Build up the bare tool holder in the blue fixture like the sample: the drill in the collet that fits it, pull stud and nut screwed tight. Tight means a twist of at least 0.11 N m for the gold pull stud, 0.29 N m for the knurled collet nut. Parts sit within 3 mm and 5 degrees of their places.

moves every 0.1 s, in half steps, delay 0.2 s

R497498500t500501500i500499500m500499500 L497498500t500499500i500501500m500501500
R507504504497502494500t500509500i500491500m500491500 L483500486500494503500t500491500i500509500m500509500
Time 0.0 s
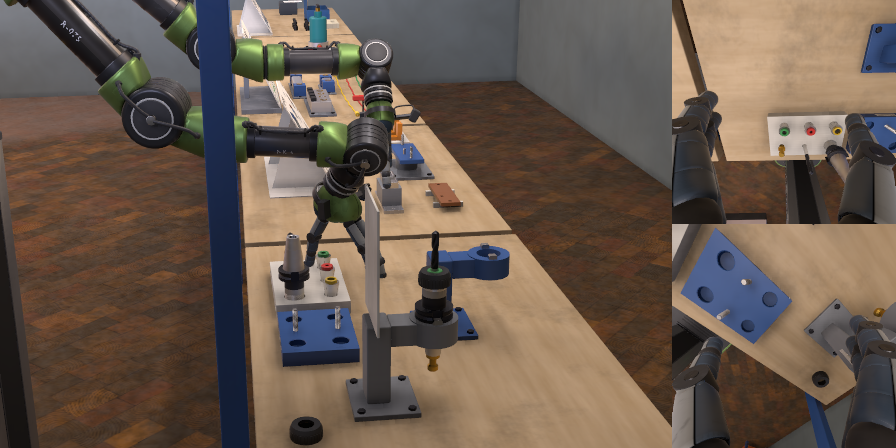C519 R500664663507600501580495440126t500425646i512574647m488574647e424592654 L524651765509600500499500400126t500575645i512426647m488426647e433584773

R523510511493506487500t500512500i500488500m500488500 L463506463500488506500t500488500i500512500m500512500
R526508511t500511500i500489500m500489500 L438510435500478508500t500489500i500511500m500511500
R514496506499502496500t500510499i500490499m500490499 L416514414499472510500t500489500i500511500m500511500
R496486496503498503500t500511500i500489500m500489500 L402514403497466511500t500489500i500511500m500511500
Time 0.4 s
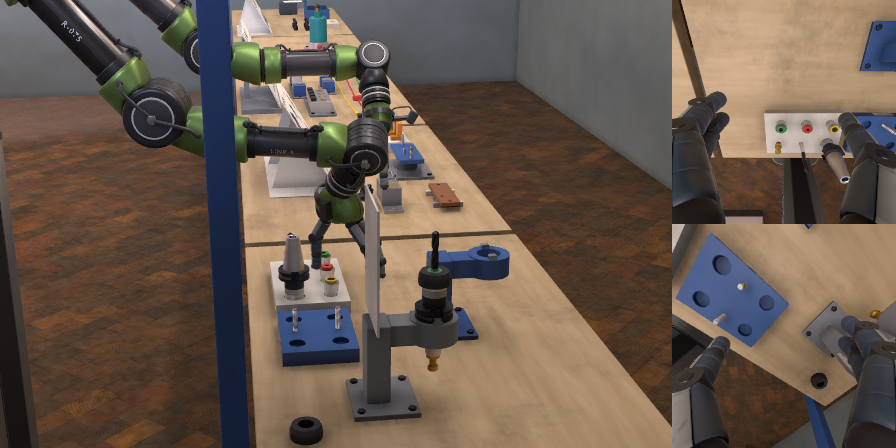C519 R503666664512599498578490439107t500437646i512561647m488561647e424592655 L518652759506600501507500400107t500563646i512439647m488439647e429588771

R476484490506496508500t500511500i500489500m500489500 L394514397497464508500t500489500i500511500m500511500
R472490489506496508500t500505500i500496500m500496500 L391512397497462508500t500489500i500511500m500511500
R477494494t500516500i500488500m500488500 L388512397497462506500t500489500i500511500m500511500
Rt500503500i500498500m500498500 L386512399499464504500t500489500i500511500m500511500
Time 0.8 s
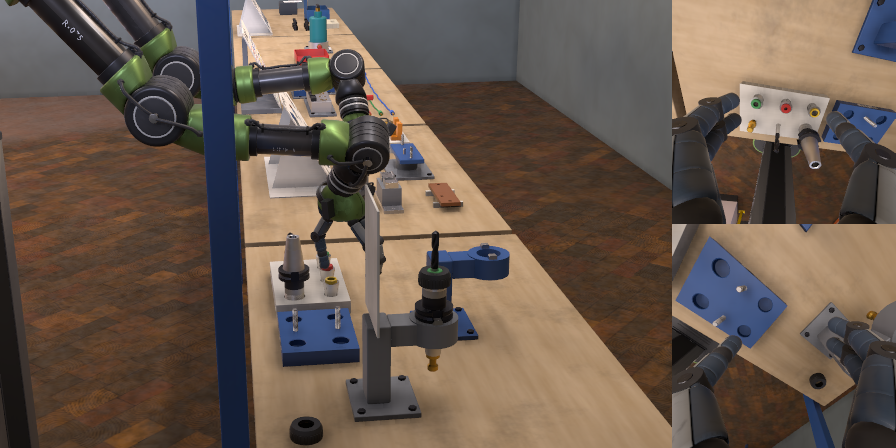C519 R501664663508600501580494440086t500448646i512551647m488551647e424592654 L502655742501600500526500403081t500550646i512452647m488452647e413600764

Rt500513499i500489500m500489500 L386512401499464501500t500489500i500511500m500511500
R497498500t500495500i500503500m500503500 L396512411500468500500t500489500i500512500m500512500
L413510425500474500500i500507500m500507500
Rt500492500 L439506448501482499500t500491498i500507499m500507499
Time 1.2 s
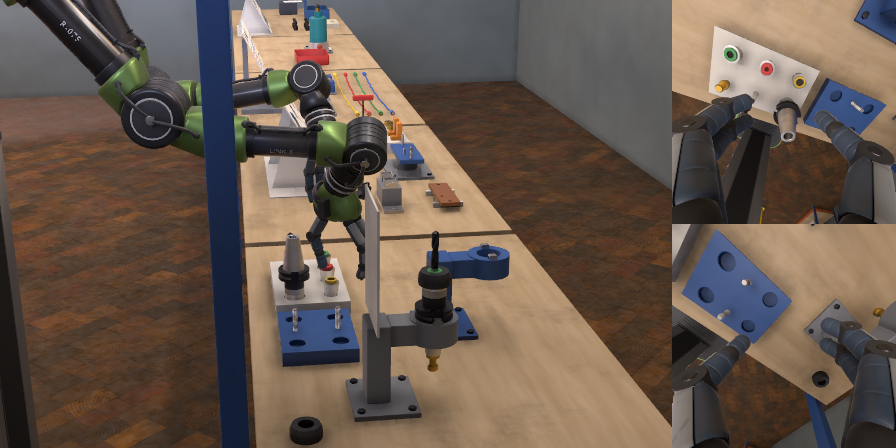C519 R500664663508600501580495440069t500458646i512543647m488543647e424592654 L488657728500600500542500409058t500538646i512463647m488463647e395608760

Lt500496500i500504500m500504500
Lt500492498i500507499m500507499
Lt500483495i500514497m500514497
L497500500t500495499i500504499m500504499
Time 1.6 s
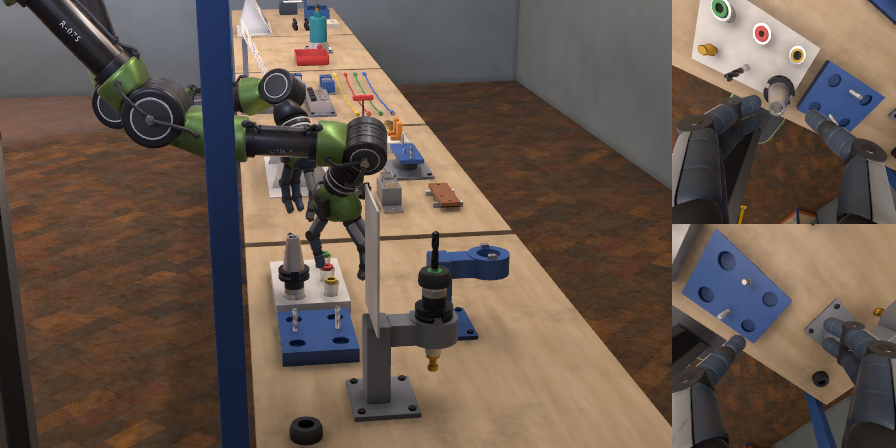C519 R500664663508600501580495440082t500450646i512548647m488548647e424592654 L480658722500600501549500413039t500528645i512471646m488471646e388610759

Lt500505502i500497501m500497501
hold
hold
hold
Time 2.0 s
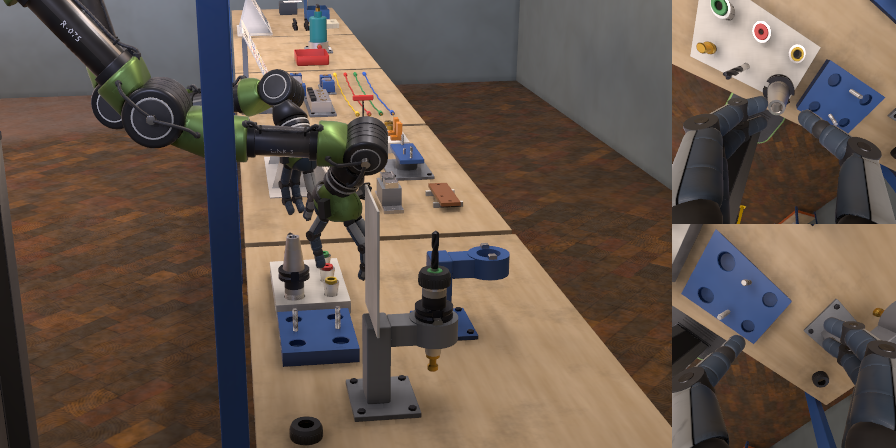C519 R500664663508600501580495440082t500450646i512548647m488548647e424592654 L480658722500600500549500413038t500528645i512473646m488473646e388610759

R494496500 L496498501
hold
hold
hold
R496498501 L497498500
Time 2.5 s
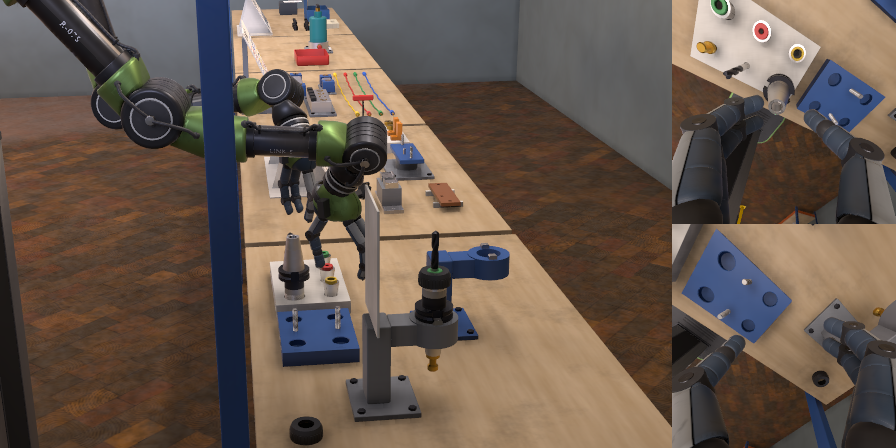C519 R500663663508600501580495440082t500450646i512548647m488548647e424592654 L480658722500600501549500413041t500530646i512471647m488471647e388610759

B503502503
B512507510
B524513519
B534519526
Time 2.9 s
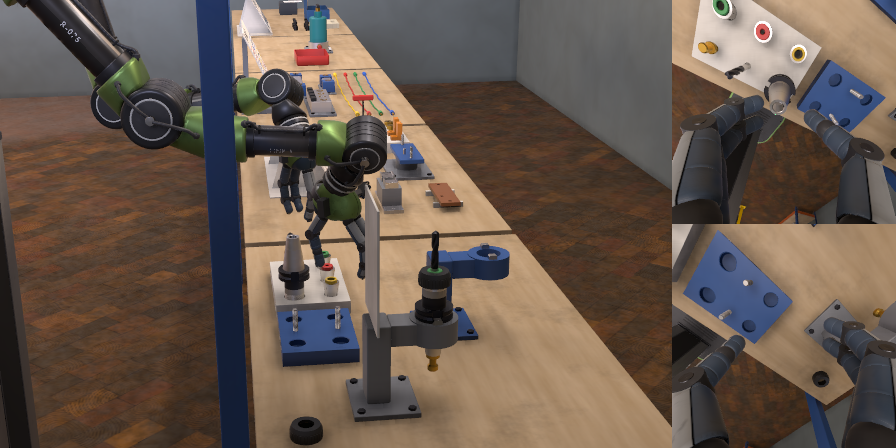C519 R501663665508600502581495441082t500450646i512548647m488548647e426592656 L481657724500600501550501414041t500530646i512471647m488471647e389610761

B540523532
B543526535
B542525534
B537522530
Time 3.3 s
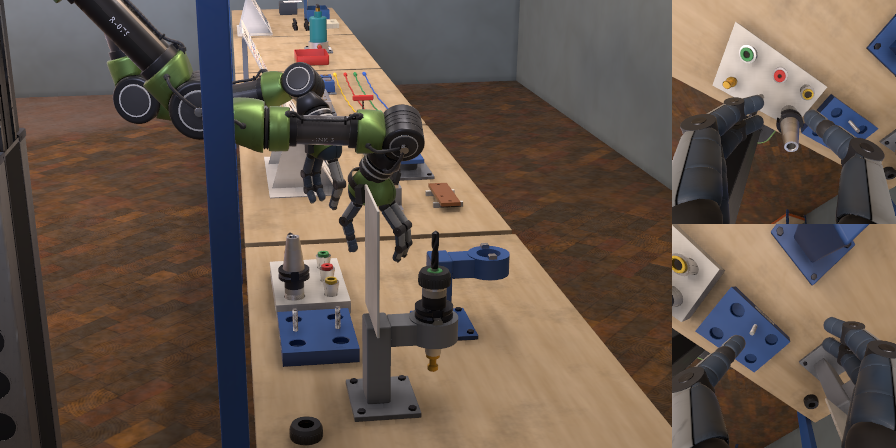C519 R522664690507600502586495449082t500450646i512548647m488548647e447592673 L497658746500600501558501418041t500530646i512471647m488471647e401610774

B529517524
B518511516
hold
hold
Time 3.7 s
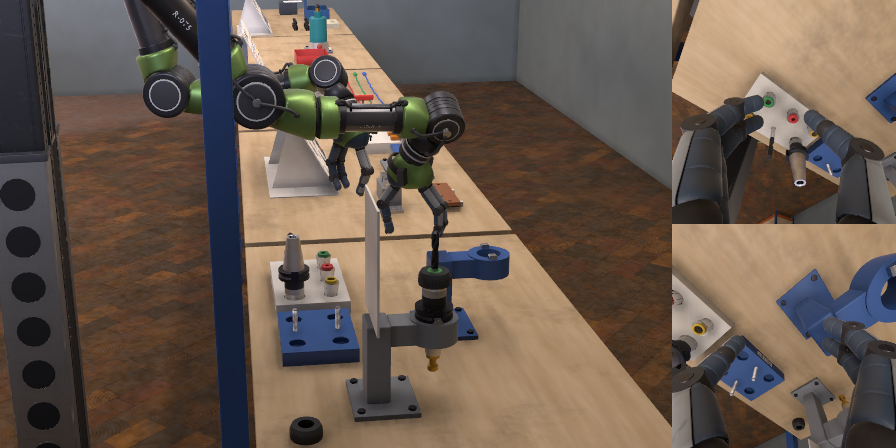C519 R536664712507600502589495455082t500450646i512548647m488548647e461593688 L506658766500600500564500423041t500530646i512471647m488471647e408610786

hold
L500498497
hold
hold
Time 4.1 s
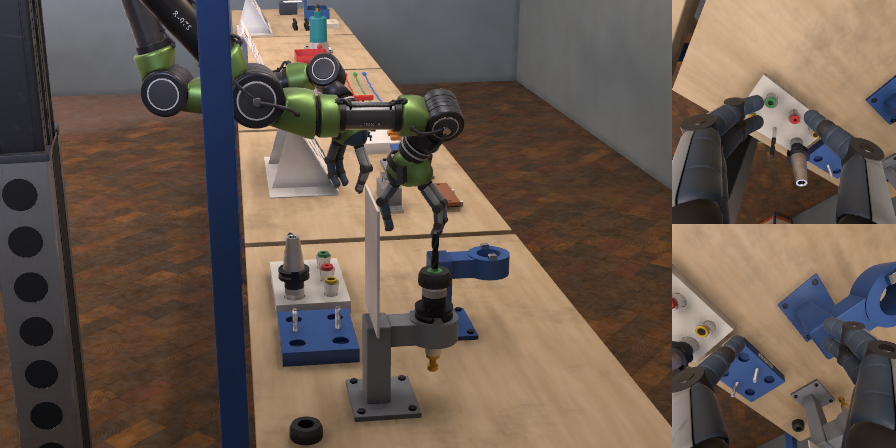C519 R534663710508600503589495455082t500450646i512548647m488548647e462592688 L505657764500600501564500423041t500530646i512471647m488471647e408610786

hold
hold
hold
R494496497
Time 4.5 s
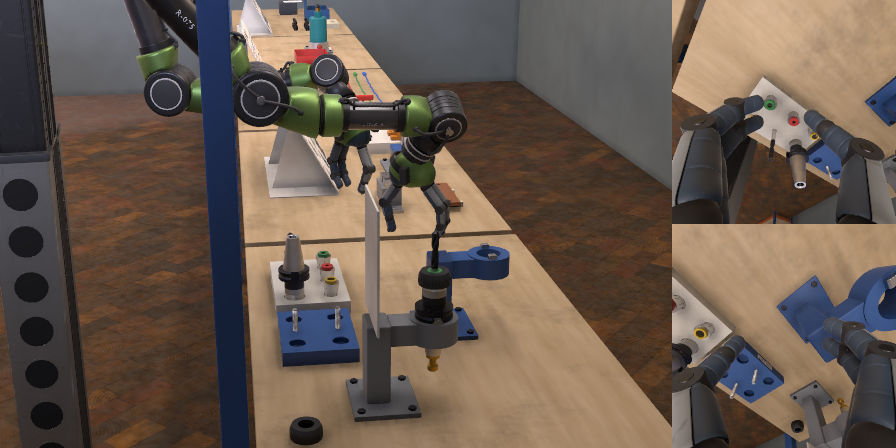C519 R536664711507600503589495455082t500450646i512548647m488548647e462592688 L506658765500600500564500423041t500530646i512471647m488471647e409610786

hold
hold
hold
R497500500501500499500 L496500499
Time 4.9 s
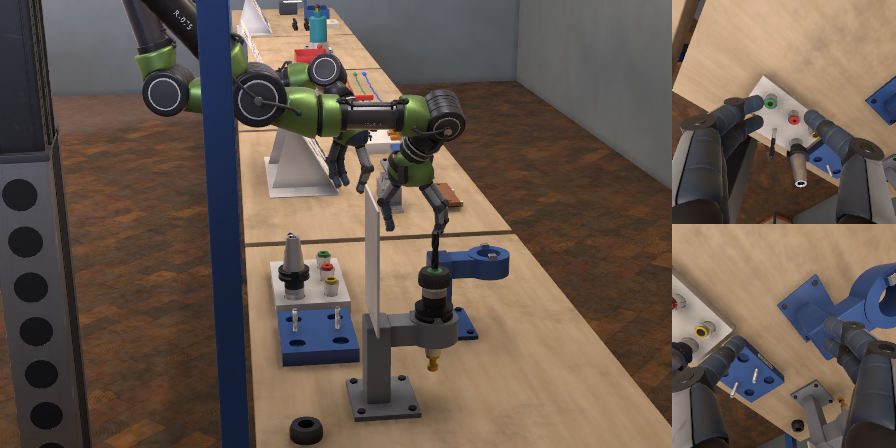C519 R535663711507600503589495455082t500450646i512548647m488548647e462592688 L506657765500600501564500423041t500530646i512471647m488471647e409610786

R483502494508504489500 L484500485
R465504487517508474500 L470500465
R435510475530514459500 L459500445501498499500
R408512465542518446500 L449502432
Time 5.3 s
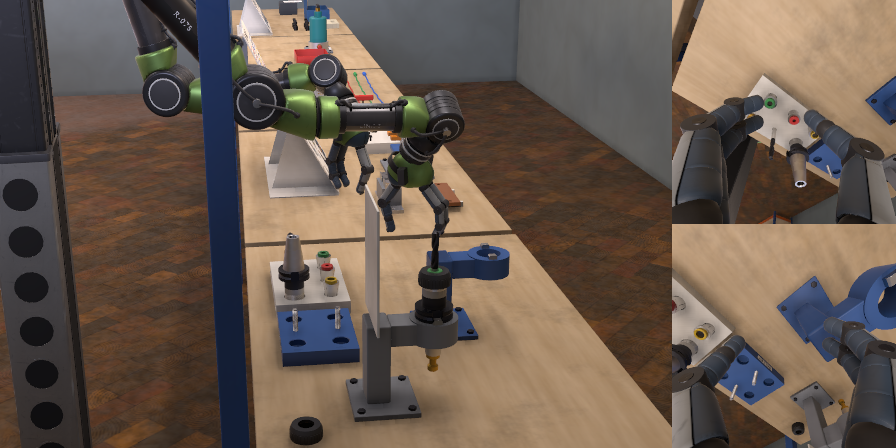C519 R534664710512599506588492453082t500450646i512548647m488548647e457596686 L505658763500600500564500423041t500530646i512471647m488471647e407610786

R381518455552524439500 L445504425
R363522451559526438500 L442504422
R347528453565528440500 L442506422
R340534457569528445500 L443506421
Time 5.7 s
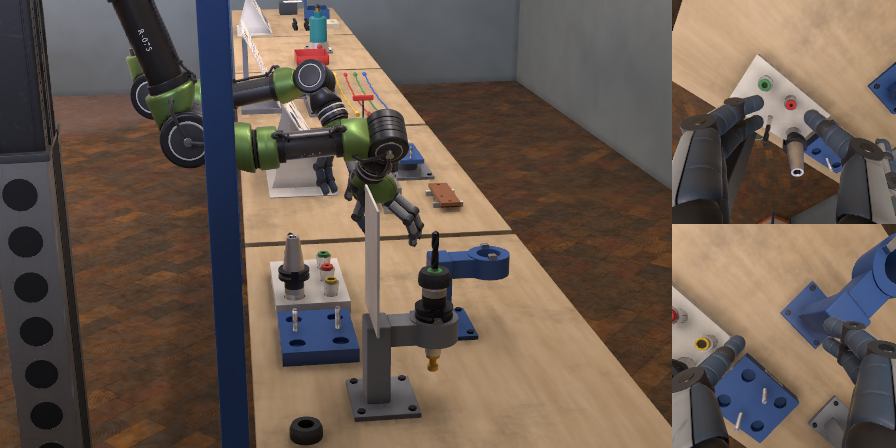C519 R519667704541587527578482440082t500450646i512549647m488549647e423611679 L497658752500600501565501424041t500530646i512471647m488471647e401611784

R336542467572526450500 L442506422
R336550475572522453500 L445502422
R337560491571516457500 L442502422
R342566506571512460500 L443502424497500500500
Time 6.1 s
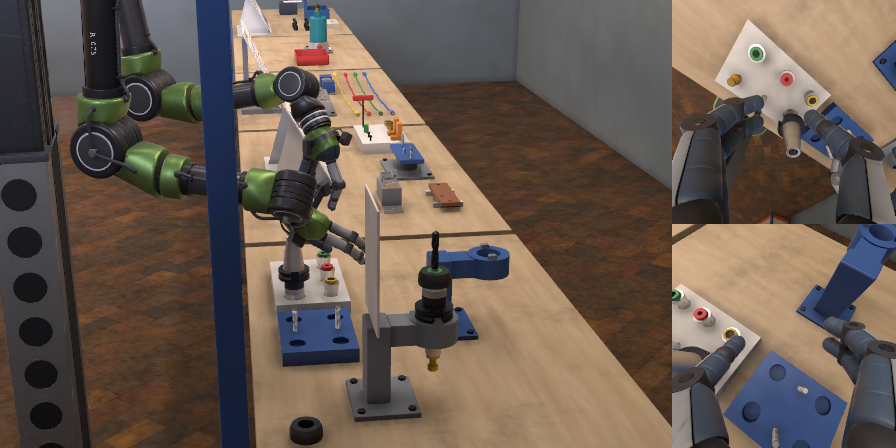C519 R491674698568553551564491424082t500450646i512549647m488549647e392612683 L487659738500600502565501424041t500530646i512471647m488471647e397612784

R354572525565508463500 L446504427
R367574540561504467500 L450506434497502500500
R396570557549500473500 L459516445
R427562568540498477500 L467524459
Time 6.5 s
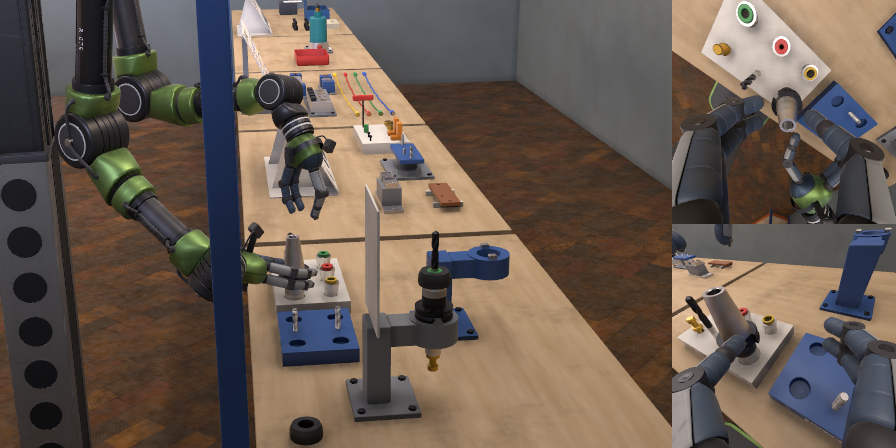C519 R469685701577519561561507421082t500450646i512549647m488549647e391611690 L479660726501600500564500423041t500530646i512471647m488471647e394612783

R461546565525498486500 L479528473
R489528554 L486526486
R503514534 L491520494
R504506518503498500500
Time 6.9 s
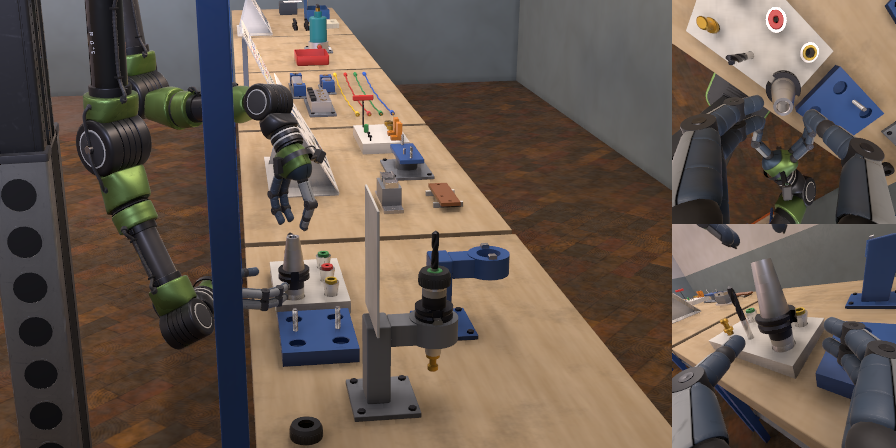C519 R463691710578504563562513423082t500450646i512549647m488549647e401613681 L476664722500600500564500423041t500530646i512471647m488471647e393612783

hold
R499500504500498500500 L499500501
hold
hold
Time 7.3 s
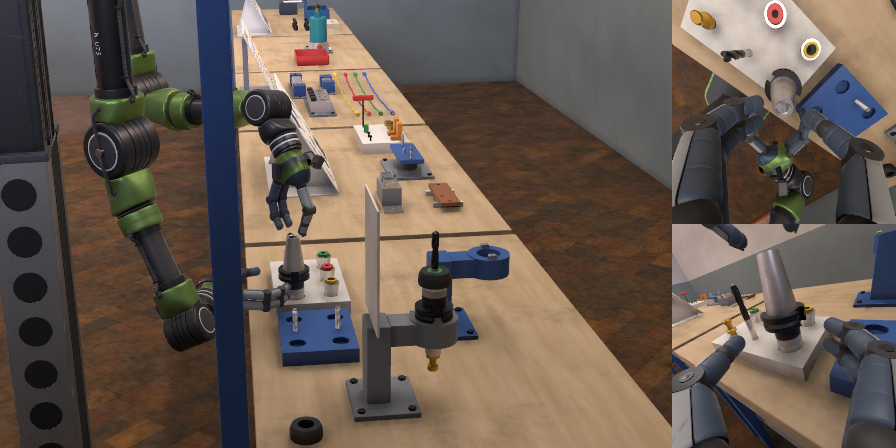C519 R463692712577503564563514423082t500450646i512549647m488549647e404613680 L476665722500600500564500423041t500530646i512471647m488471647e393612783

L497514500
L497530500499500501500t500495500i500504500m500504500
L497542500t500489500i500512500m500512500
L497540500t500492498i500506499m500506499
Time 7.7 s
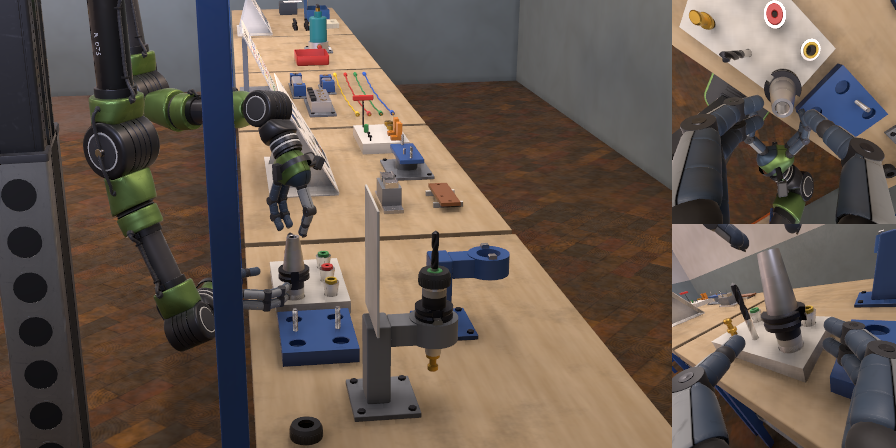C519 R463692712577504564563514423082t500450646i512549647m488549647e403613680 L476668721500600500564500423038t500528646i512473647m488473647e393612783

L497528500500500500500t500497500i500502500m500502500
Lt500498500i500502500m500502500
Lt500487496i500510497m500510497
Lt500498500i500503500m500503500
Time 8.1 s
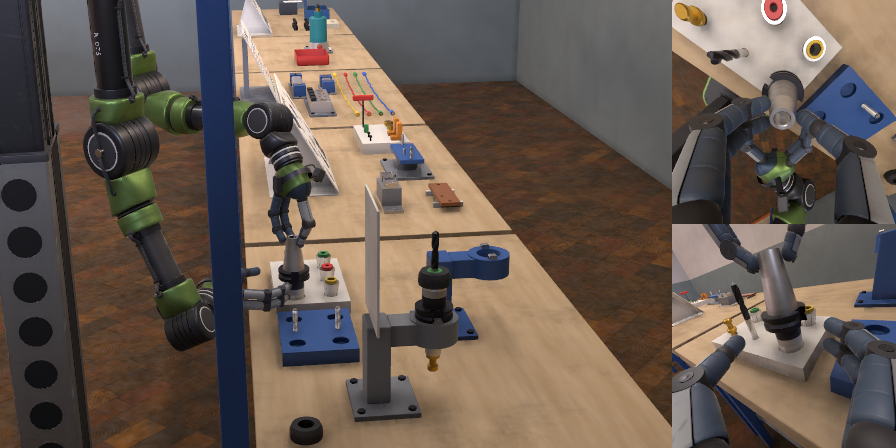C519 R463692712577504564563514423082t500450646i512549647m488549647e403613680 L476672721500600500564500423025t500521645i512479647m488479647e393612783

Lt500495498i500504499m500503499
Lt500488495i500509497m500508497
Lt500482492i500514495m500513495
Lt500483493
hold
Li500514495m500513496
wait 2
L496500501500530500500
L496500501500560500500
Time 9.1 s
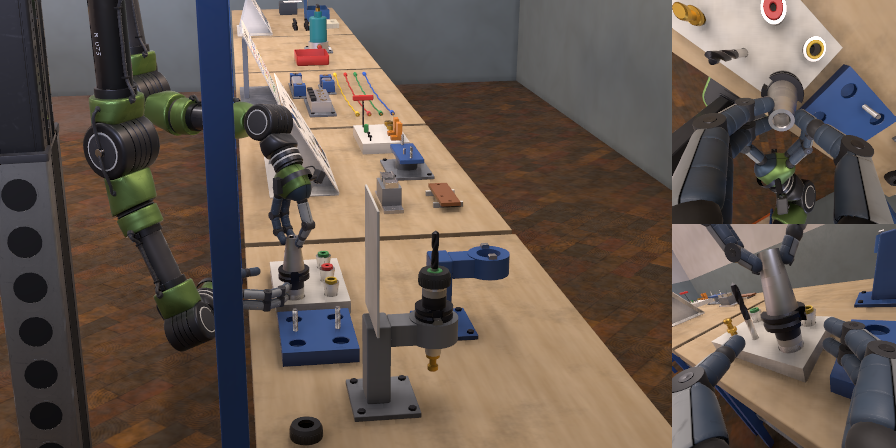C519 R463692712577504564563514423082t500450646i512549647m488549647e403613680 L476673721500600500564500423018t500518644i512482646m488482646e393612783

L497500500500584500500i500513496m500511496
L497500500499594499500
L499498501497598500500
L499500501497600500500t500485495
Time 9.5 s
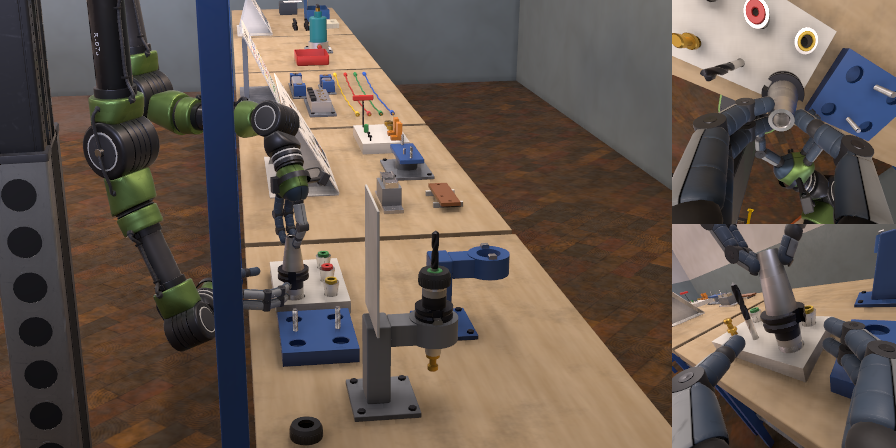C519 R463692712577504564563514423082t500450646i512549647m488549647e403613680 L476673721499600501533501405018t500517644i512482646m488483645e396612782

L500500500497600500500
L500500500497600500500t500486495i500513495m500509497
L500500500499600501500t500487495m500508497
L497500500499600501500
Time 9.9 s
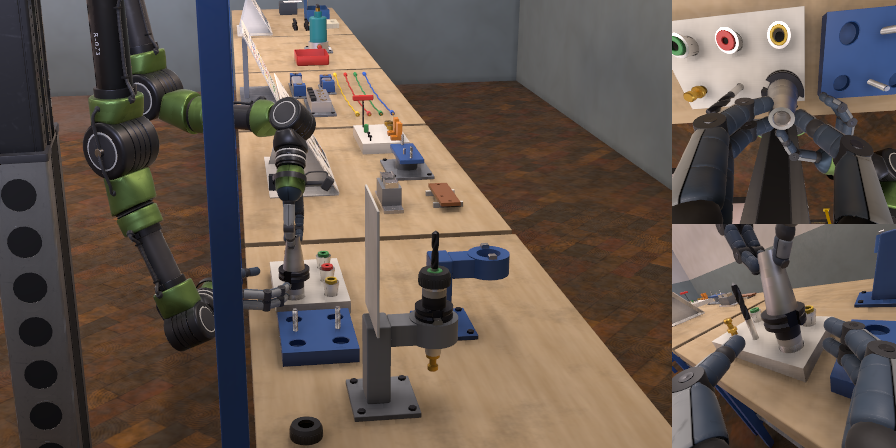C519 R463692712577504564563514423082t500450646i512549647m488549647e403613680 L475672721500600500474500404018t500517644i512481646m488484645e403611779

L497500500500600500500t500488496i500513496m500507498
L499500499499594501500i500512496
L499498499499570501500
hold
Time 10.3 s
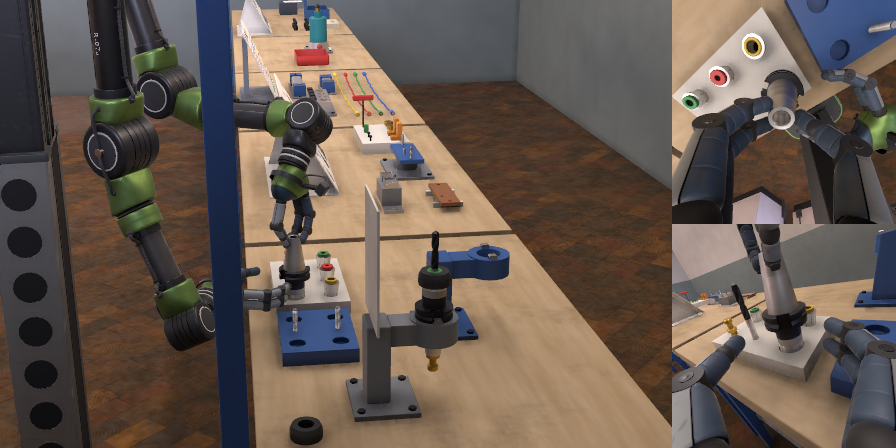C519 R463692712577504564563514423082t500450646i512549647m488549647e403613680 L475672722500600500433500425018t500517644i512481646m488483645e411608775

hold
hold
Lt500489496m500507498
Lt500490496
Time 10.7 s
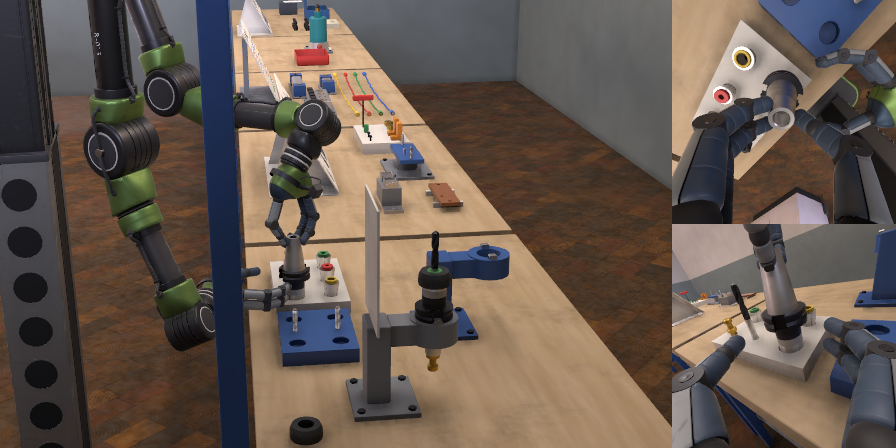C519 R463692712577504564563514423082t500450646i512549647m488549647e403613680 L475672721499600499422499438018t500517644i512481646m488483646e414607773

L499500499501502499500t500492497i500509497m500505498
Lt500497499i500503499m500502499
Lt500501500i500499500m500499500
Lt500502500i500498500m500498500
Lt500503500i500497500m500497500
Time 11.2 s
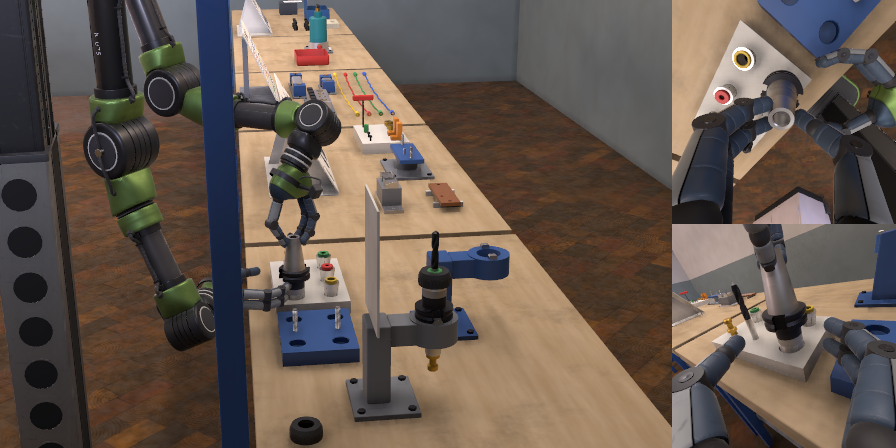C519 R463692712577504564563514423082t500450646i512549647m488549647e403613680 L475672721500600500421500439019t500518644i512480646m488482646e414607773

Lt500504500i500496500m500497500
L499498501t500506500i500495500m500495500
Lt500506501i500497500m500495501
hold
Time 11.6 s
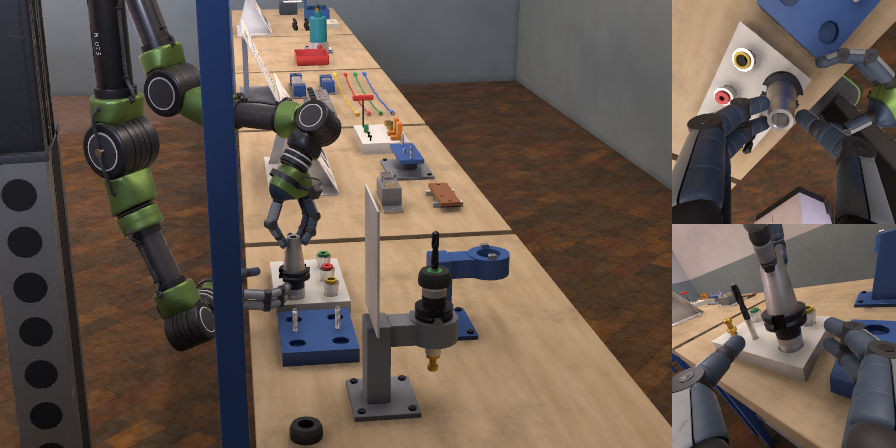C519 R463692712577504564563514423082t500450646i512549647m488549647e403613680 L475673721500600500421500439028t500522644i512476646m488478646e414607773

hold
hold
Lt500501500
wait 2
L499496501
L499482501
L499464504500498500500t500496500i500504500m500505500
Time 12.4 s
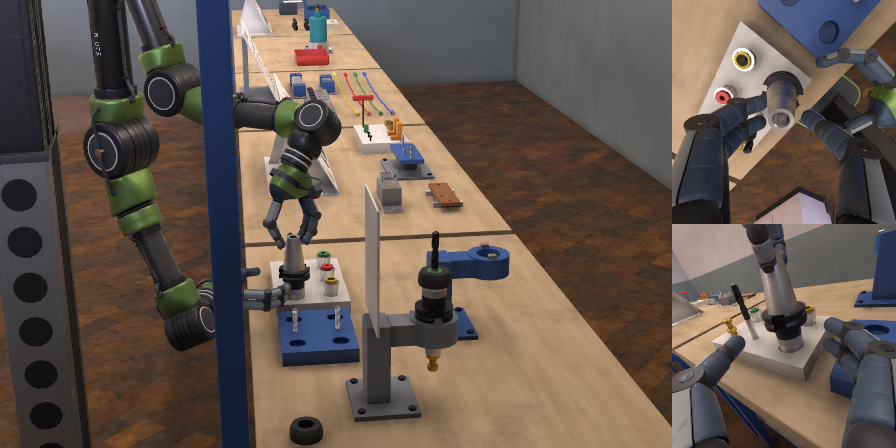C519 R463692712577504564563514423082t500450646i512549647m488549647e403613680 L475672721500600500421500439036t500527645i512474646m488474647e414607773

L501444516500486500500t500495500
L504436533499468501500t500499500i500500501m500501500
L507446555499446501500t500494498i500505499m500505498
L510464575499426501500t500499500i500502500m500501500
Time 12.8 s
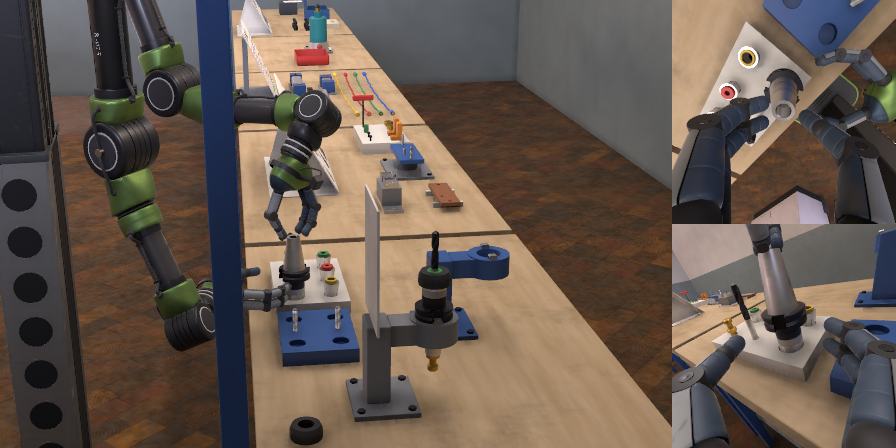C519 R463692712577504564563514423082t500450646i512549647m488549647e403613680 L476665723500600500425500434029t500523645i512477647m488478647e412608774

L512482585499414501500t500495499i500505499m500505499
L510492589501408501500t500491497i500507498m500508498
L506500588501406501500t500501501i500500501m500499501
L505506583500406500500i500498501m500497501
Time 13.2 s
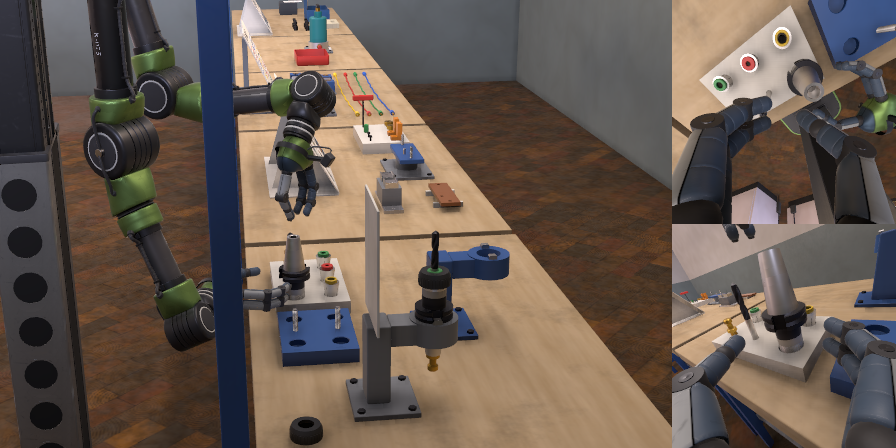C519 R463692712577504564563514423082t500450646i512549647m488549647e403613680 L478661735499600499459499409019t500518644i512481646m488482646e405611781

L502512581500406500500i500496501
L497516576501406499500
L490524572501406499500
L485534567501406499500
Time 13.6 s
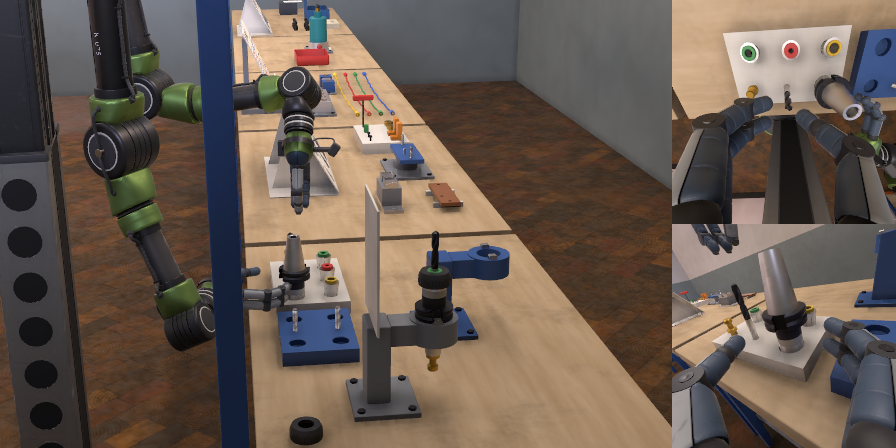C519 R463692712577504564563514423082t500450646i512549647m488549647e403613680 L478663748499600499509499400025t500522646i512479646m488480646e394612786

L479548558501406499500
L475562551501406499500
L470580538503414497500
L469592526503428497500
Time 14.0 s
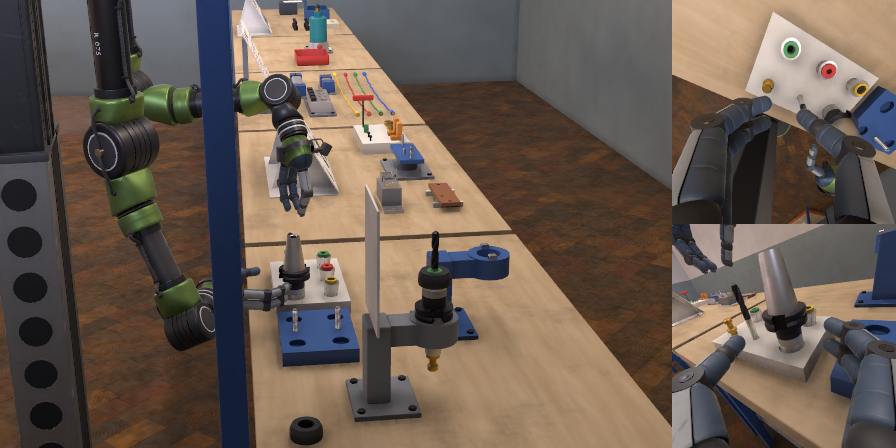C519 R463692712577504564563514423082t500450646i512549647m488549647e403613680 L476669758499600499557500418025t500522646i512479646m488479647e382613789

L475584514503452497500
L483566506501472499500
L492538503
L496520501
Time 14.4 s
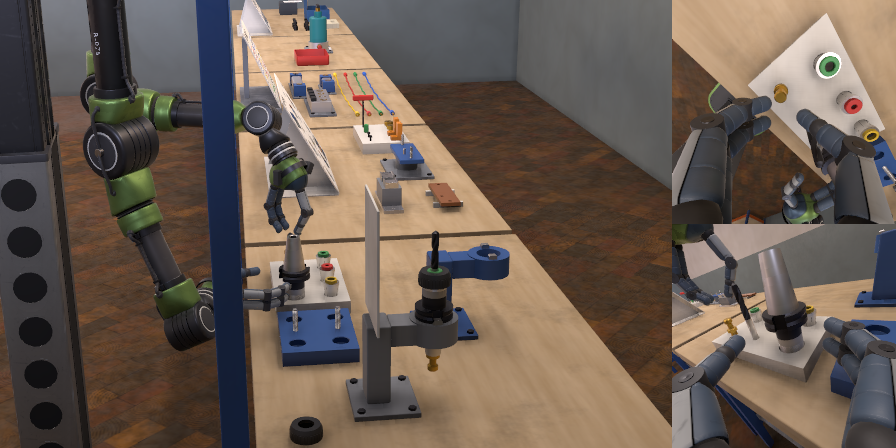C519 R463692712577504564563514423082t500450646i512549647m488549647e403613680 L472682761500600500580500441025t500522646i512479646m488479647e375612790

hold
hold
hold
hold
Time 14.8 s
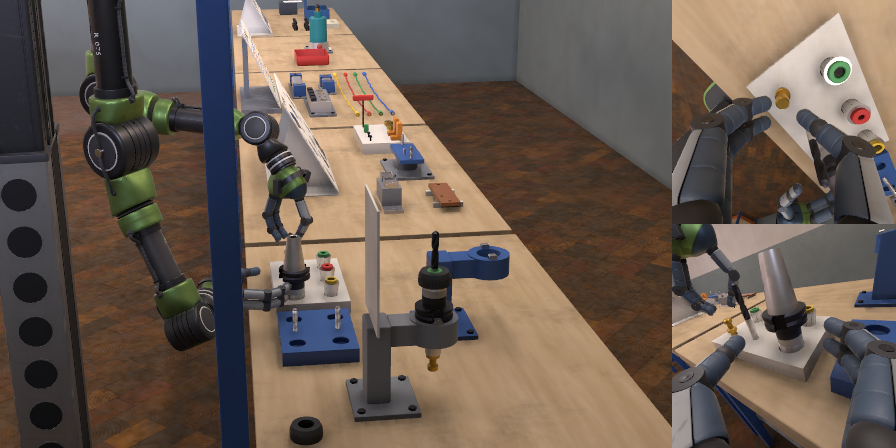C519 R463692712577504564563514423082t500450646i512549647m488549647e403613680 L472685761500600500582500442025t500522646i512479646m488479647e375612790

R513500510 L497518500
R527500518 L497536497t500495500i500504500m500504500
R538500527 L499546499i500505500m500505500
R543500531501500501500 L499544499t500495500m500505500
R541502532 L500532500t500495500i500505500m500505500
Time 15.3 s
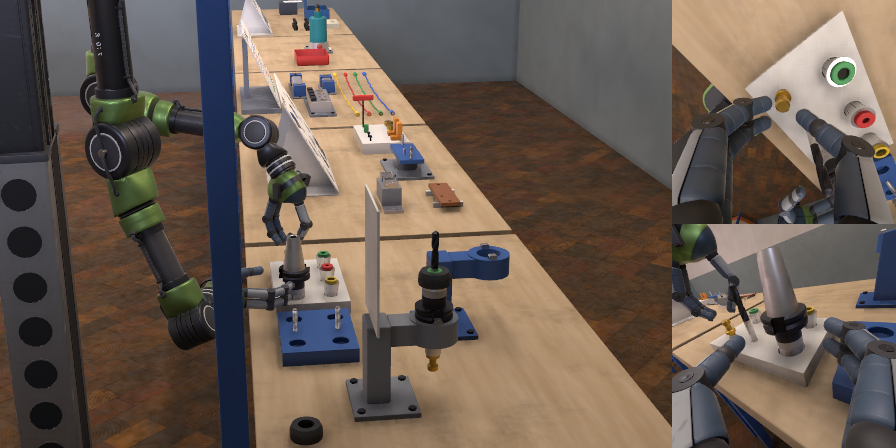C519 R467692715577503564563514423082t500450646i512549647m488549647e405613679 L472690761500600500582500442018t500518646i512482646m488483647e376612790

R538500532t500504500i500496500m500497500 Lt500496500i500505500m500505500
R530500527500500500500t500512500i500489500m500489500 L497506500501502499500t500497499i500501500m500502500
R524500521i500489500m500489500 Lt500491497i500506498m500506498
Rt500512500i500488500m500488500 Lt500487494i500510496m500510496
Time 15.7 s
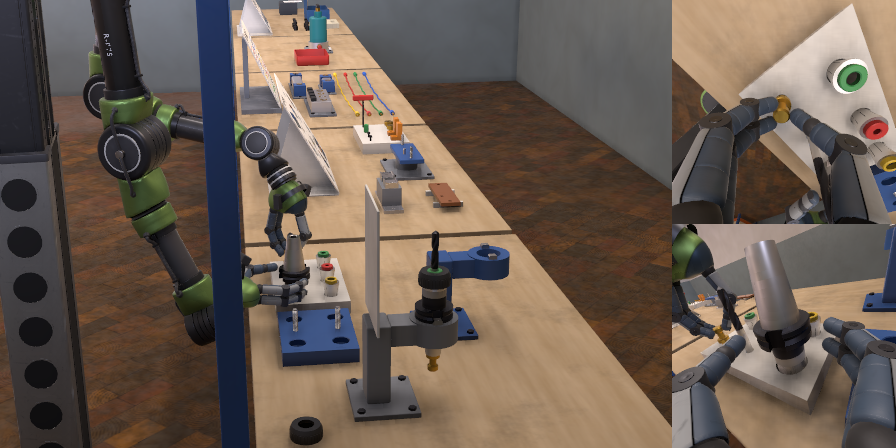C519 R473692720577504564563514423069t500457646i512543647m488543647e411612678 L472693761500600500581500442011t500514645i512486647m488486647e377612790

Rt500512500i500488500m500488500 L497500500500500500500
Rt500499500i500492500m500488500 Lt500490496
Rt500506499i500495499m500497499 Lt500491497
Rt500518495i500485497m500492497 Lt500492497
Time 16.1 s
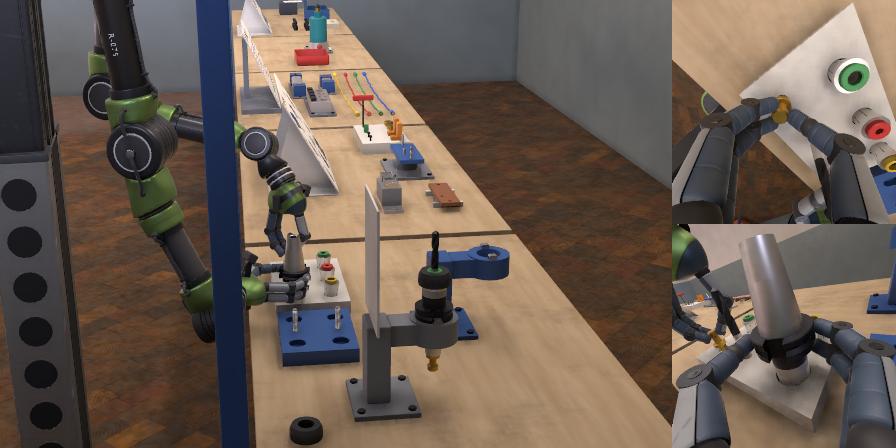C519 R475692721577504564563514423055t500461646i512537647m488529647e413612677 L472693761500600500581500442007t500511644i512486646m488488646e377612790

Rt500531490i500478494m500485494 Lm500508497
Rt500533490i500475494m500483495 Li500508497
Rt500533489i500471492m500481494 Lt500492497m500507497
Rt500532490m500481495
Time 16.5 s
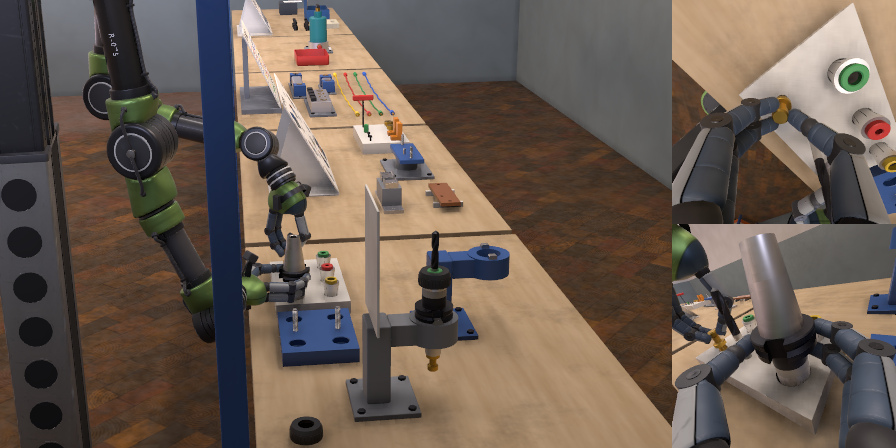C519 R475692721577504564563514424051t500464645i512537647m488528645e413612678 L472693761500600500581500442007t500512645i512487646m488488646e377612790

Lt500493497
hold
hold
Lt500492497
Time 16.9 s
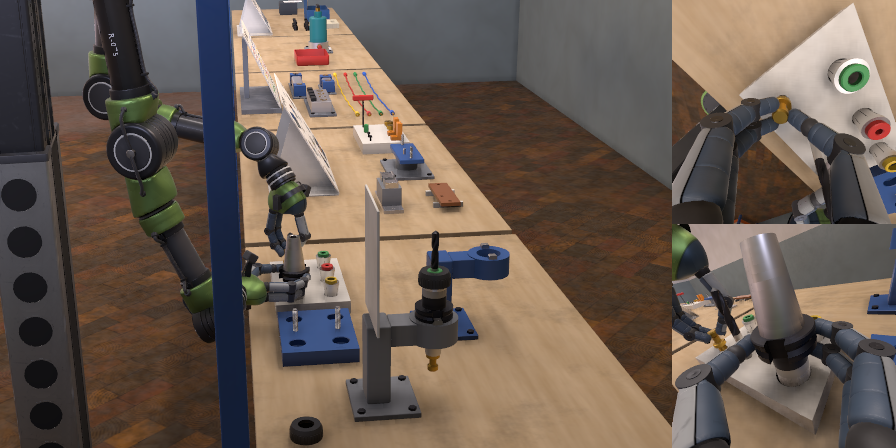C519 R475692721577504564563514423051t500464645i512537647m488528645e413612678 L472693761500600500581500442008t500512645i512487646m488488646e377612790

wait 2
R500498500500514500500 L499488499
R499498501500528500500 L499474499
R499498504500540500500 L500460500
R497498503500544500500 L501448499
R497498503500544500500 L508436497501502499500
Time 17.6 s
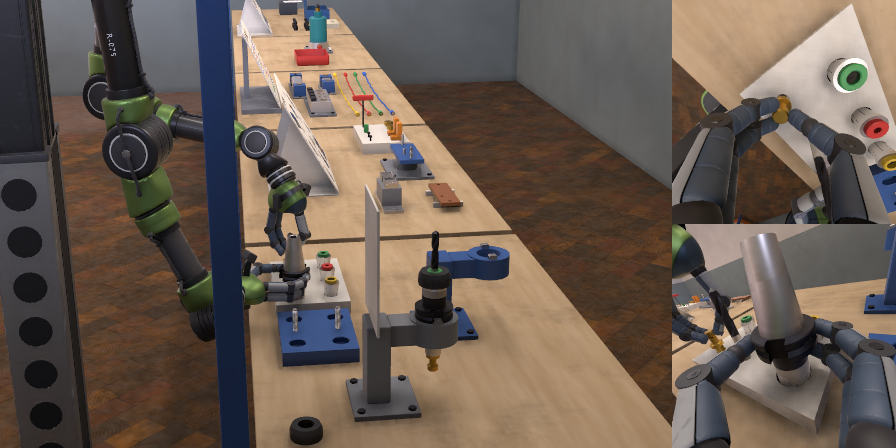C519 R475692721582504558557514419051t500464645i512537647m488528645e406613679 L472691761500600500581500442008t500512645i512487646m488488646e376612790

R497498503500540500500 L517428494504504496500
R499498501500534500500 L528420486507508493500
R497498500500526500500t500524494i500477495m500485496 L537414477507510490500
R499500499t500508499i500492499m500495499 L539410466508514489500
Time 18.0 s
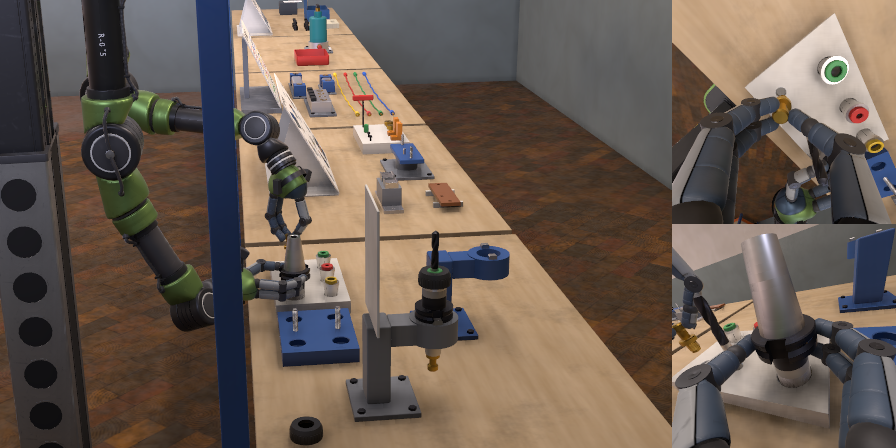C519 R475692722593504537537514408051t500465644i512537647m488528646e398613678 L473682761501600501581500441008t500512645i512487646m488488646e376612790

R499500499t500499500i500501500m500501500 L539410455508516489500
R499500499500504500500t500498500i500502500m500502500 L531414440507518490500
Rt500498500i500503500m500503500 L525420429506518491500
Rt500498500i500503500m500504500 L511428418503518497500
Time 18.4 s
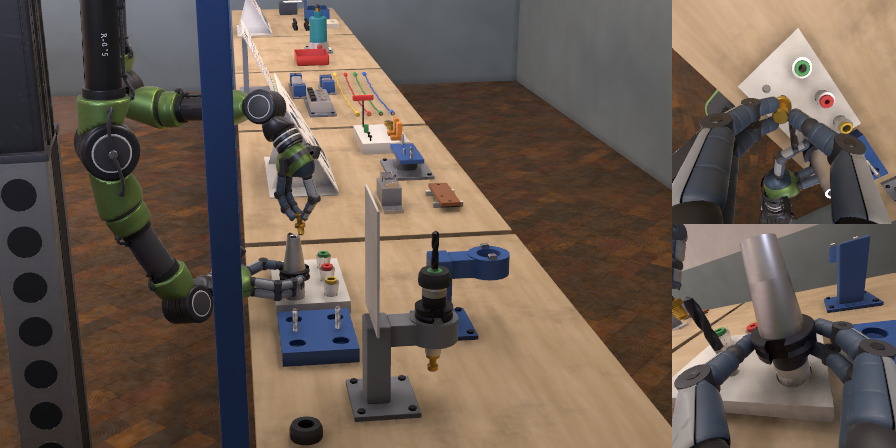C519 R475692722596504529528514405055t500462645i512538647m488530646e398612676 L480666754508599506575498434008t500512645i512487646m488488646e381613790

R499500499t500498500m500503500 L501436411500516500500
R499498499501492499500i500500501 L488448404497516506500
R500498497501482499500i500499500 L480458401494514509500
R501498496500468500500t500501500m500504500 L473472403493512513500
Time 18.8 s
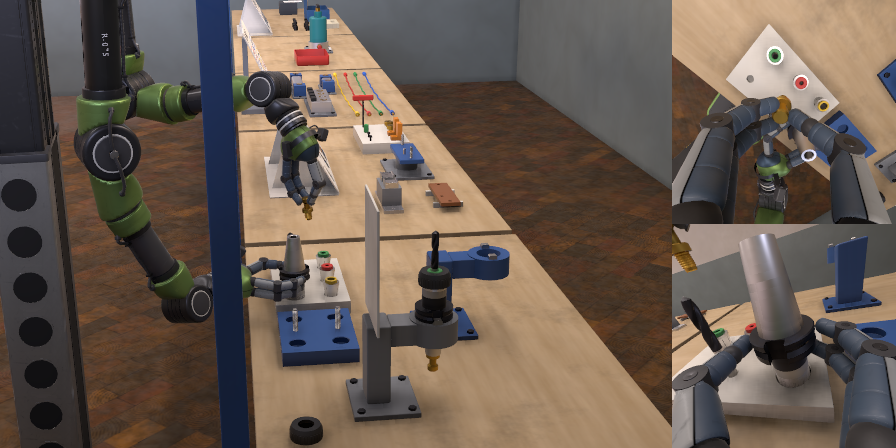C519 R475692721596504529529514405060t500460645i512541647m488533646e398612677 L482656741509599506569498427008t500512645i512487646m488488646e387613787

R500500494500458500500m500506501 L470484408492508514500
R500502494499454501500 L471504424492506514500
R499502493500456503500t500504501i500496500m500496501 L476520442494504511500
R500502494500462503500t500500501i500488500m500488500 L481528465
